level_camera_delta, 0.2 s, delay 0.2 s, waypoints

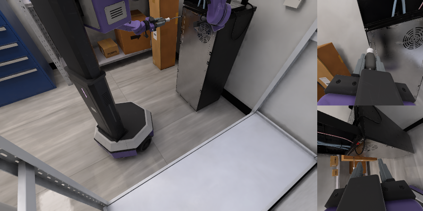R 280 330 844, 23 50 83, 39 74 -55, 47. L 15 456 1232, 86 1 51, 46 41 -78, 29. Base. Camera 1312, -2 76 65, 100 3 0

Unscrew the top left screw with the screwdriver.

R500500500499500500500 L503500502535500520490 B500500500
